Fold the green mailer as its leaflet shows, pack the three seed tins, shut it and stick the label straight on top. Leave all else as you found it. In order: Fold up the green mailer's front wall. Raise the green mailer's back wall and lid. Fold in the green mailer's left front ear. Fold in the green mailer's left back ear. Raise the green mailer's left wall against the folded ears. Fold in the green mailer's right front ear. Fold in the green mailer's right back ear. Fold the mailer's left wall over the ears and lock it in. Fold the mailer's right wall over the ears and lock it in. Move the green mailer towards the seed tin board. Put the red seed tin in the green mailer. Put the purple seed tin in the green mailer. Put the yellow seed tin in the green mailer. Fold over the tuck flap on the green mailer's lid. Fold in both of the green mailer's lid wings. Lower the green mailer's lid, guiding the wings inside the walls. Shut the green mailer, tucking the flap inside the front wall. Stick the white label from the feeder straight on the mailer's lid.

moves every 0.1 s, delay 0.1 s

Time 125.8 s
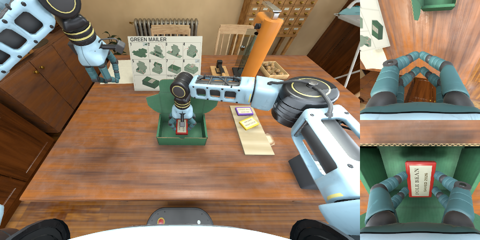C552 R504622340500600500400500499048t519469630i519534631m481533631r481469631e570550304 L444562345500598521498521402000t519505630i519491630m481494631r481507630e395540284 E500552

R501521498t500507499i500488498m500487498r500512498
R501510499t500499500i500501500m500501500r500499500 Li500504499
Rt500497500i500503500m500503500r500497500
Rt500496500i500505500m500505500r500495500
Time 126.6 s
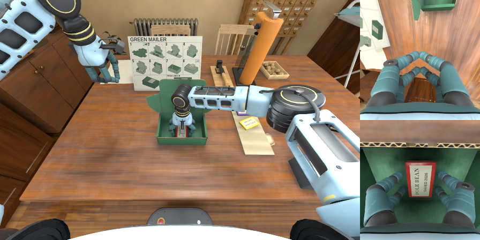C552 R504631340500600500400500498069t519458631i519543631m481543631r481459631e569555304 L444562345500598521498521402000t519505630i519492631m481494631r481507630e395540284 E500552

Ri500499500
Rt500501500 Lm500504498
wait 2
R501488499t500487500i500512500m500513500r500487500
R502475499t500485500i500515500m500515500r500485500
R505458499
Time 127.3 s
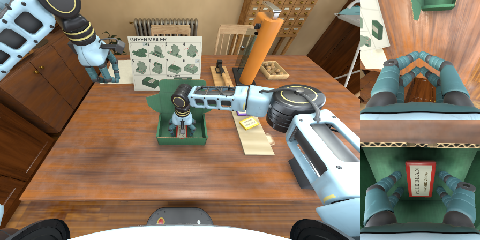C552 R504630340500600500400500498075t519454631i519546632m481546631r481455631e569554304 L444562345500598521498521402000t519505630i519492631m481494630r481507631e395540284 E500552

R511449498
R525447498501500500500e527473495
R539452497e536472491
R554465496502499500500
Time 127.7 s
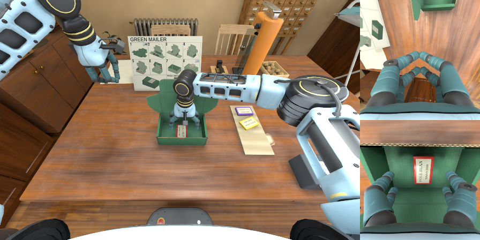C552 R507615340500600501400500498100t519442631i519558631m481558631r481442631e574547304 L444562345500598521498521402000t519505630i519492631m481494630r481507631e396540284 E500552

R563478496502499499500
R568488496502499499500
R570494498502499500500
R571497502502500500500
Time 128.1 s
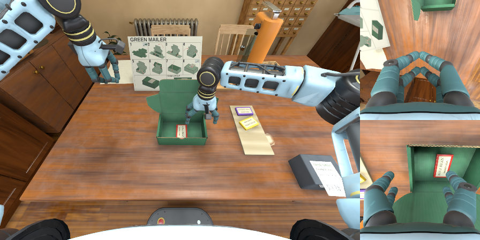C552 R526605339500600504400500497101t519442631i519559631m481558631r481442631e592541298 L444562345500598521498521402000t519505630i519492631m481494630r481507631e395540284 E500552

R570499507502500500500e540500470
R568501515502500499500
R564502523502499499500
R560504532503499499500
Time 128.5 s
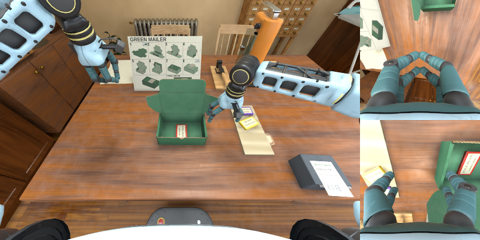C552 R550604342499600506400499497101t519442631i519559631m481558631r481442631e607541287 L444561345500598521498521402000t519505630i519492631m481494630r481507631e395540284 E500552

R556505539
R554506544503500499500
R551508546503500499500 Li500503498
R548512543504500499500e488505512
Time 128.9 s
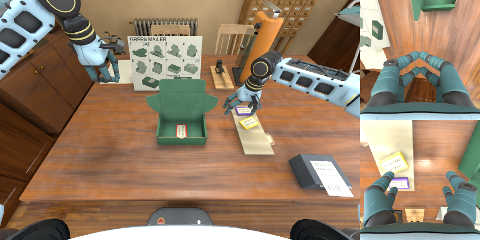C552 R569606354499600509400499496101t519442631i519559631m481558631r481442631e610543284 L444561346500598521498521402000t519505630i519492631m481494630r481507631e395540284 E500552

R544516539504499499500 Lm500503499
R537520529504499499500 Li500503499
R528522520
R516516510
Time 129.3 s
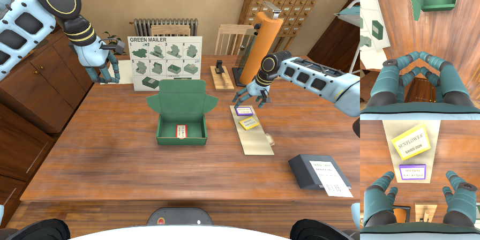C552 R585611368499599512400499495101t519442631i519559631m481558631r481442631e606546288 L444562345500598521498521402000t519505630i519492630m481494631r481507631e395540284 E500552

R507509504502500499500
hold
hold
hold
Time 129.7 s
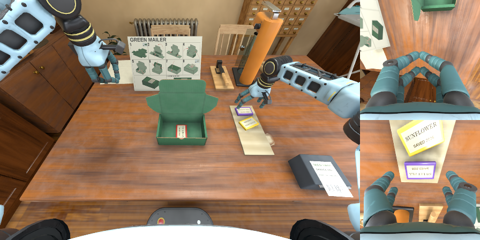C552 R589616371499599514400500495101t519442631i519559631m481558631r481442631e605549289 L444562345500598521498521402000t519505630i519492630m481494631r481507631e395540284 E500552

hold
hold
R499499499
R498499499
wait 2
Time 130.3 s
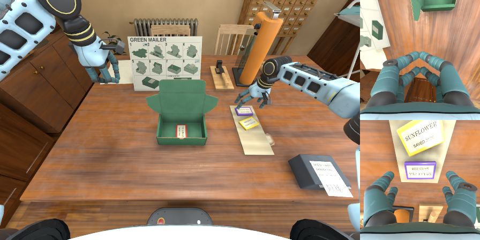C552 R589616371500599514400500495101t519442631i519559631m481558631r481442631e605549289 L444562345500598521498521402000t519505630i519492630m481494631r481507631e395540284 E500552

hold
R500509500
R499518500 Li500504499
R499528501
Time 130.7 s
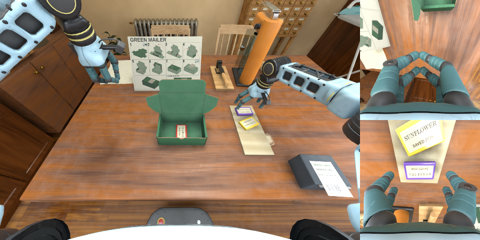C552 R589617372500599514400500495101t519442631i519559631m481558631r481442631e605549290 L444562345500598521498521402000t519505630i519492630m481494631r481507631e395540284 E500552

R499530501500499500500
R499528501
R500522500
R500513500
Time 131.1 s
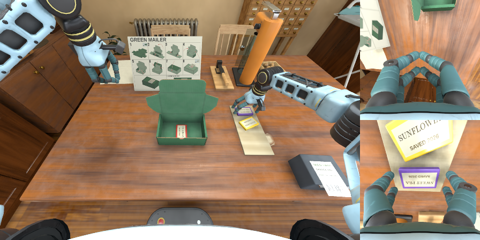C552 R588627372499599514400500494101t519442631i519559631m481558631r481442631e602554291 L444562345500598521498521402000t519505630i519492631m481494631r481507631e395540284 E500552

R500506499
hold
Rt500505500i500495500m500495500r500506500
Rt500511500i500489500m500489500r500512500 Lm500504498
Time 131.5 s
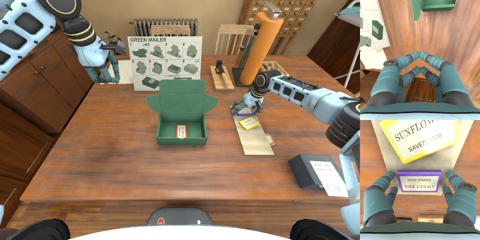C552 R588630373499599514400500494101t519442631i519559631m481558631r481442631e601555292 L444562345500598521498521402000t519505630i519492631m481494631r481507631e395540284 E500552

Rt500511500i500489500m500489500
Rt500506500i500489500m500490500r500504500
Rt500512500i500481501m500482500r500518500
Rt500524499i500464497m500464496r500537496
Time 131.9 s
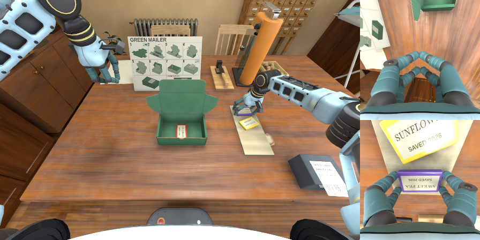C552 R588630373499599514400500494083t519451631i519550631m481549631r481451631e601555292 L444562345500598521498521402000t519505630i519492631m481494630r481507631e395540284 E500552

Rt500535496i500450490m500450489r500552488
Rt500533495m500449488
Rt500531496i500451490m500450489r500548488
Rt500530496i500453491m500452490r500547489
Rt500528497i500455492m500454491r500544490
Rt500527497i500456493m500456492r500543491 Li500503498
R500498499t500526498i500458494m500457493r500541492
R500489499t500525498m500458493
R498477497 Li500503499
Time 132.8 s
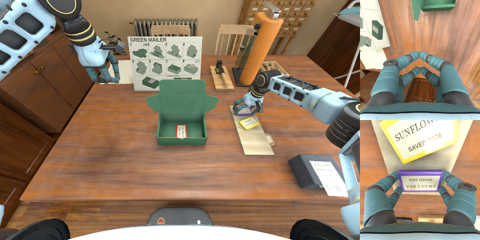C552 R588630373499599514400500494078t519454631i519548631m481548631r481454632e601555292 L444562345500598521498521402000t519505630i519492630m481494630r481507631e395540284 E500552

R492464491500501500500e510483494
R483458483e514478490
R472460472500501500500e517479486 Lm500503499
R463466463e517482485
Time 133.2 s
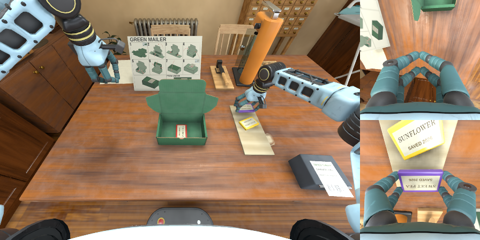C552 R586620370500599514400500495078t519454631i519548631m481548631r481454632e605550289 L444561345500598521498521402000t519505630i519492630m481494630r481507631e395540284 E500552

R457474457e516487484
R454481454499501501500e512490487
R452485454
R450487455499501501500
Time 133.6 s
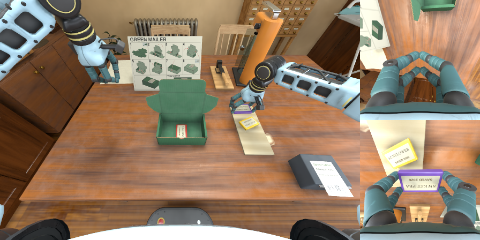C552 R573610357500599515400501495078t519454631i519548631m481548631r481454632e611545283 L444562345500598521498521402000t519505630i519492630m481494631r481507631e395540284 E500552

R446488460
R443490465499501500500
R438493473e477492522
R436495480
